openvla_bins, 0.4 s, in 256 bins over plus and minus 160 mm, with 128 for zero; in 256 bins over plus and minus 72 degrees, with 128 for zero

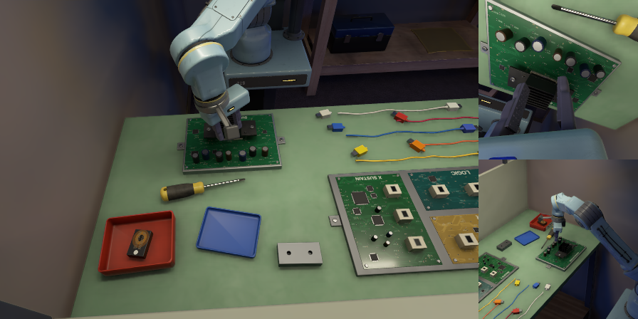R -40 -58 639, 15 61 78, -78 55 -29, 41. Camera 570, -3 -61 -79

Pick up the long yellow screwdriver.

82 181 104 116 92 75 156
